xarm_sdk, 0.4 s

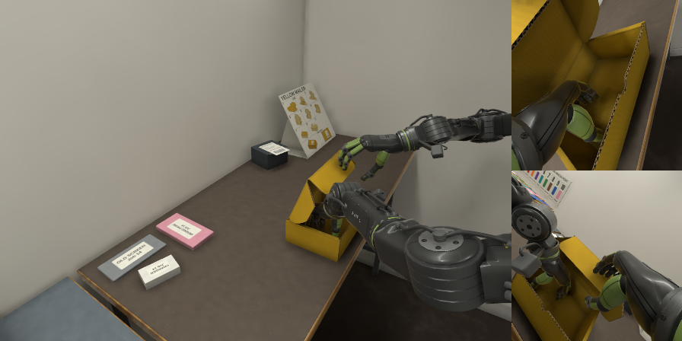R 520 -144 991, 50 17 -85, 80 28 53, 53, tips 15 12 124, 22 76 125, 4 83 125, -13 83 121, -27 84 109. L 564 -62 817, 1 0 -100, -63 78 -1, 71, tips 14 -4 124, 21 -89 125, 4 -91 125, -12 -90 121, -28 -91 109. Base. Camera 422 644 1396, 41 -79 -46, -90 -44 -4
right.set_servo_cartesian([520.4, -143.9, 991.5, 148.2, 0.0, 109.1])
right.set_gripper_position(469)
right.move_thumb(14.9, 11.7, 124.1)
right.move_index(21.6, 76.3, 125.3)
right.move_middle(3.8, 83.0, 125.1)
right.move_ring(-12.7, 82.6, 121.3)
right.move_little(-27.4, 84.4, 108.9)
left.set_servo_cartesian([564.4, -61.8, 817.2, -179.5, 0.3, -141.2])
left.set_gripper_position(626)
left.move_thumb(14.4, -4.4, 124.5)
left.move_index(21.3, -89.0, 125.2)
left.move_middle(3.8, -91.0, 125.4)
left.move_ring(-12.1, -90.3, 121.3)
left.move_little(-27.9, -91.2, 108.5)
base.move(0.0, 0.0, 0.0)

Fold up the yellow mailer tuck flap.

right.set_servo_cartesian([579.6, -151.7, 983.1, 142.4, -0.1, 109.1])
right.set_gripper_position(478)
right.move_thumb(15.4, 10.9, 124.0)
right.move_index(20.6, 81.3, 125.3)
right.move_middle(4.5, 82.1, 124.9)
right.move_ring(-12.6, 82.4, 121.5)
right.move_little(-27.4, 84.4, 108.8)
left.set_servo_cartesian([563.5, -60.4, 809.1, -180.2, 0.0, -141.2])
left.set_gripper_position(496)
left.move_thumb(14.7, -5.8, 124.7)
left.move_index(21.4, -89.1, 125.1)
left.move_middle(4.7, -86.0, 126.4)
left.move_ring(-12.2, -90.0, 121.3)
left.move_little(-28.0, -91.4, 108.7)
base.move(0.1, 0.0, 0.0)
